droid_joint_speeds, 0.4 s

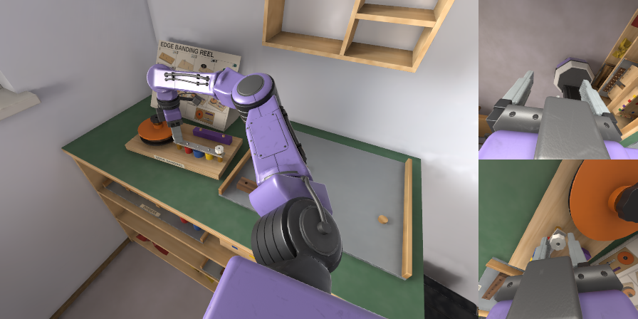R joints 119 61 43 58 -38 -95 -27, 538 -581 887, 0 0 -100, 71 -71 0, 38. L joints 165 -12 -11 120 35 -57 -5, 428 276 949, 0 0 -100, 0 -100 0, 94. Torso joints 672. Base. Head -67 44. Camera 82 -76 1392, 28 -66 -70, -92 -39 0

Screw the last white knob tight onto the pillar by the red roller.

[-0.18, 0.05, 0.33, -0.02, -0.12, -0.12, -2.00, 0.60, 0.00, 0.00, 0.00, 0.00, 0.00, 0.00, 0.00, 0.00, -0.001, 0.000, 0.000, 0.000, 0.00, 0.00]
